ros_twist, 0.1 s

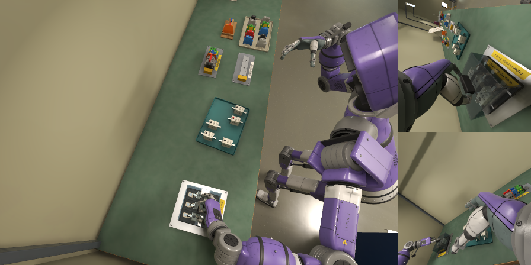R 374 -116 322, -13 97 -22, 99 14 -1, 96, tips 15 -12 123, 21 106 124, 4 106 125, -13 107 122. L 356 572 111, 53 25 -81, -36 93 5, 31, tips 16 -27 123, 14 -102 119, 6 -45 63, -10 -43 56. Base. Camera 335 645 941, 24 -36 -90, -80 -60 3

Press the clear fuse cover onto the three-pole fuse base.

right_twist: {linear: {x: 0.000, y: 0.000, z: 0.000}, angular: {x: 0.00, y: 0.00, z: 0.00}}
right_gripper: {position: 0.096}
right_thumb: {thumb_x: 0.000, thumb_y: 0.000, thumb_z: 0.000}
right_index: {index_x: 0.000, index_y: 0.000, index_z: 0.000}
right_middle: {middle_x: 0.000, middle_y: 0.000, middle_z: 0.000}
right_ring: {ring_x: 0.000, ring_y: 0.000, ring_z: 0.000}
left_twist: {linear: {x: -0.009, y: -0.012, z: 0.159}, angular: {x: 0.00, y: 0.00, z: 0.00}}
left_gripper: {position: 0.049}
left_thumb: {thumb_x: -0.003, thumb_y: 0.114, thumb_z: 0.012}
left_index: {index_x: 0.006, index_y: 0.027, index_z: 0.026}
left_middle: {middle_x: 0.000, middle_y: 0.000, middle_z: 0.026}
left_ring: {ring_x: 0.000, ring_y: 0.015, ring_z: 0.030}
cmd_vel: {linear: {x: 0.000, y: 0.000}, angular: {z: 0.00}}
